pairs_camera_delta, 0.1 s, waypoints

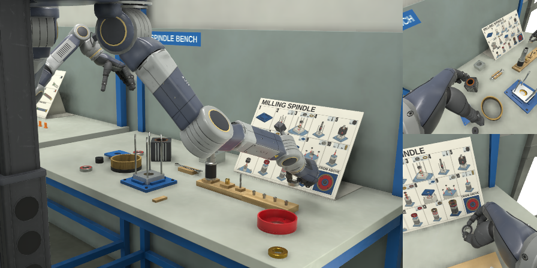R 290 138 1471, -19 54 82, 96 -6 26, 8, tips 15 30 124, 16 62 125, 7 44 63, -10 41 57, -22 42 51. L -311 -175 1783, 17 98 -7, -86 11 -50, 96, tips 15 12 123, 21 -106 124, 4 -106 125, -13 -107 122, -28 -104 102. Base. Camera 1382, 1 -98 -22

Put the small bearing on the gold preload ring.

R: position x=+0 y=-16 z=-4 rotation rx=+0.3 ry=-0.2 rz=+0.5 grip=-8 thumb thumb_x=+1 thumb_y=+8 thumb_z=-2 index index_x=+1 index_y=-8 index_z=-2 middle middle_x=+0 middle_y=+0 middle_z=+0 ring ring_x=-1 ring_y=+1 ring_z=+0 little little_x=+0 little_y=+0 little_z=+0 | L: position x=+0 y=+0 z=+0 | base forward=+0 left=+1 turn_left=+0.0
